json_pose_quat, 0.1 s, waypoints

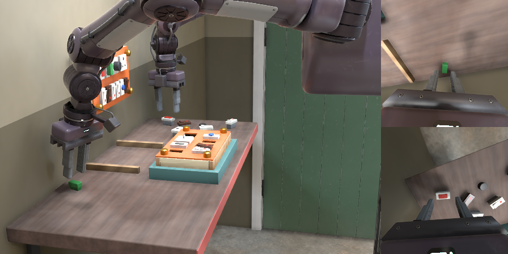R 573 -319 59, -1 0 -100, -97 25 1, 54. L 619 222 49, 23 -7 -97, 32 95 0, 29. Base. Camera 98 1119 432, 26 -92 -28, -96 -26 -3
{"right": {"position": [0.573, -0.319, 0.059], "rotation": [0.003, 0.613, -0.790, -0.003], "gripper": 0.054}, "left": {"position": [0.619, 0.222, 0.049], "rotation": [0.118, 0.160, 0.980, -0.019], "gripper": 0.029}, "base": [0.000, 0.000, 0.000]}

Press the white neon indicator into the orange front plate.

{"right": {"position": [0.577, -0.325, 0.054], "rotation": [0.000, 0.611, -0.791, 0.000]}, "left": {"position": [0.619, 0.223, 0.049], "rotation": [0.119, 0.160, 0.980, -0.019]}}
